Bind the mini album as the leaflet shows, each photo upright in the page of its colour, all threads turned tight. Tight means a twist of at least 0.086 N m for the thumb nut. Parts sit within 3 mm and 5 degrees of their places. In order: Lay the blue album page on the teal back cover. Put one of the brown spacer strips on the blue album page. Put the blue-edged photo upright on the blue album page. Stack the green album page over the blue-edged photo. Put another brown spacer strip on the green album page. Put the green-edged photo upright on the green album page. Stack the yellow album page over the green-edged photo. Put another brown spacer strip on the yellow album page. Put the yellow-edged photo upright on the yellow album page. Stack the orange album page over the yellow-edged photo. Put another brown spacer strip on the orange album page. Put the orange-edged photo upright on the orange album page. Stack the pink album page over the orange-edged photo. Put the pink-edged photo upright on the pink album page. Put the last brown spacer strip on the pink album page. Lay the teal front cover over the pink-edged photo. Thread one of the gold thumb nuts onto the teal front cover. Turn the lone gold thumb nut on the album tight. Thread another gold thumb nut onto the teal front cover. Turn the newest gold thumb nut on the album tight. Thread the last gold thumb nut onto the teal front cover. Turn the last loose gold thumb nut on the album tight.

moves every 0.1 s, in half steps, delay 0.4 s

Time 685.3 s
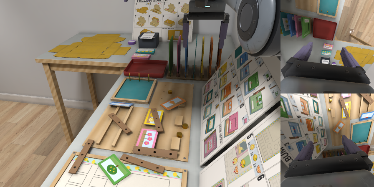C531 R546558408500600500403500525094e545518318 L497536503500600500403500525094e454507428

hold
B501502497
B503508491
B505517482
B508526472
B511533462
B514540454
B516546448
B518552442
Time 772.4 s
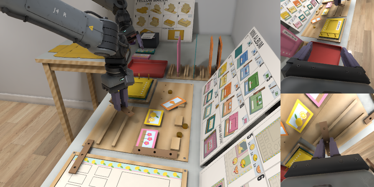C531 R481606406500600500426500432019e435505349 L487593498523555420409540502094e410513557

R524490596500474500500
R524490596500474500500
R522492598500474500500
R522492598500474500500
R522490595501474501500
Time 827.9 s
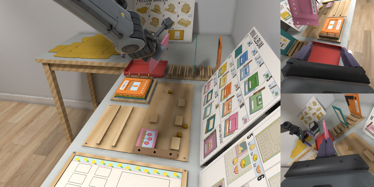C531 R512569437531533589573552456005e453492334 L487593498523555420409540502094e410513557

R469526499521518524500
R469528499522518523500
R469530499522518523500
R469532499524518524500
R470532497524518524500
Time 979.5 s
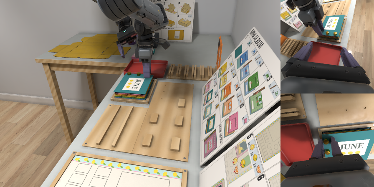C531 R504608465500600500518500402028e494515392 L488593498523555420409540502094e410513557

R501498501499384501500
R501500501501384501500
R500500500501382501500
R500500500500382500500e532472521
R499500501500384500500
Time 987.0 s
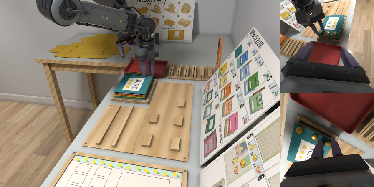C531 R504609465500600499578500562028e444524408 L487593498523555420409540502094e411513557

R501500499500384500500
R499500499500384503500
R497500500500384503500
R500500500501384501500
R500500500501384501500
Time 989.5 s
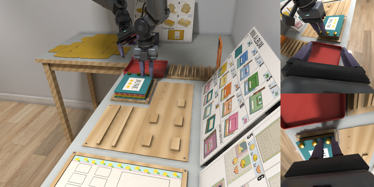C531 R504609465501600500600499499028e510504398 L488593498523555420409540502094e410513557

R497500500501400501500
R501500499500446500500
hold
hold
hold
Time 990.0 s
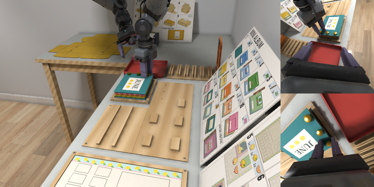C531 R504609465500600500549500587028e519496405 L488593498523555420409540502094e410512557

R500500500500502500472
hold
hold
hold
hold
hold
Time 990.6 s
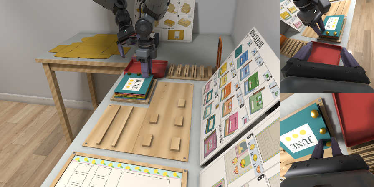C531 R504609465500600500544500590027e519495406 L487593498523555420409540502094e411513557

R497500495499518501500
R496500496499564501500
R496500499499602501500
R496502499499616501500
R496502499499618501500e462538474
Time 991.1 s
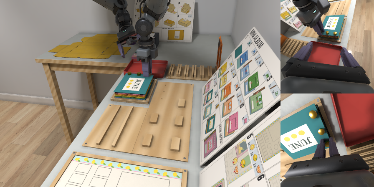C531 R504609466501600501554499584017e519496405 L488593498523555420409540502094e411513557

R494502497499618501500
R494502497500618500500
R496502499500620500500
R494502500500620503500
R494502500500618503500
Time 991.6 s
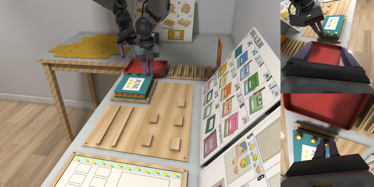C531 R505609467501600500600499503017e511504399 L488593498523555420409540502094e410513557

R494502500501618501500e444534485
R496502502501620501500
R496502502501620501500
R496502502501618501500
R496500502501618501500
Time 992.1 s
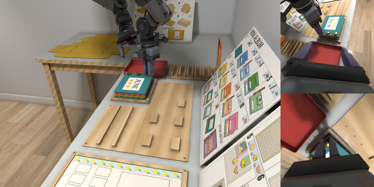C531 R506609466501600500546499411017e499513394 L488593498523555420409540502094e411513557

R496500502500620500500e425528497
R496500502500620500500
R497500500503620500500
R499500501503618500500
R499500501500618500500
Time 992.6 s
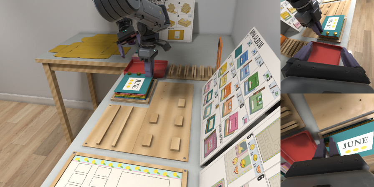C531 R506609465500600499440500420017e482520392 L488593498523555420409540502094e411513557

R499498501500620500500
R499498499501620499500
R497498500501618499500
R496498499500618500500
R496498499500618500500
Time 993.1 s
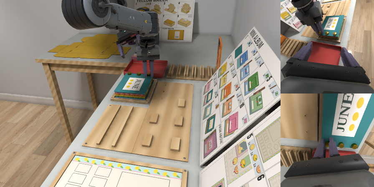C531 R505609464500600499402500518017e463524393 L487593498523555420409540502094e411513557

R497498500500618500500
R497500500500616500500
R497500500500616500500
R496500499499616499500
R496500499499616499500
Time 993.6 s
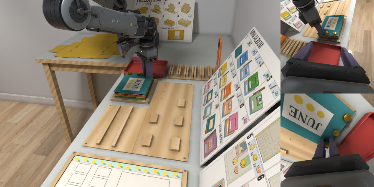C531 R504609465500600500475500597017e451525397 L487593498523555420409540502094e411513557

R496502499500618500500
R496502499499618501500
R494502497499598501500
R493504496499552501500
R491504495497516503500
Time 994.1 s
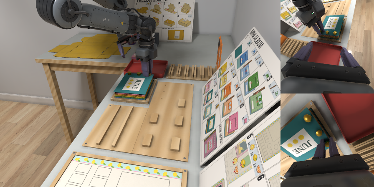C531 R504609466501600501583499556017e443524408 L488593498523555420409540502094e411513557

hold
hold
R497500497500500500500
hold
hold
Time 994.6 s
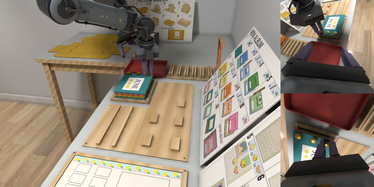C531 R505609467501600501597499525016e441523415 L488593498523555420409540502094e411513557

hold
R499500499500500500500
hold
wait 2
R499500499500498500510
R499500499500498500509
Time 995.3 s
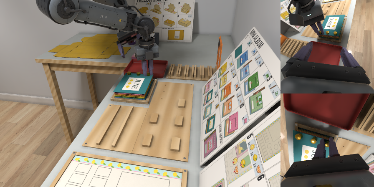C531 R505608467501600501597499524016e441523415 L488593498523555420409540502094e411513557

hold
hold
hold
hold
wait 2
R497488497497498503500
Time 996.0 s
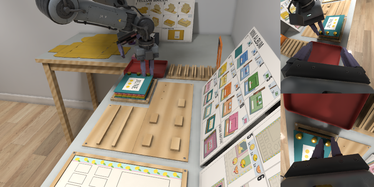C531 R504608466501600501597499524025e440523415 L487593498523555420409540502094e411513557

R496470496497498503535
R500450497
R500434500
R501422501
R501420501
R500428500
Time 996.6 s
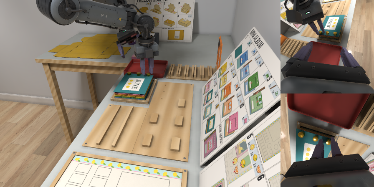C531 R504602466500600500597500525025e443524411 L487593498523555420409540502094e411513557

R500442500
R500468500
hold
hold
hold
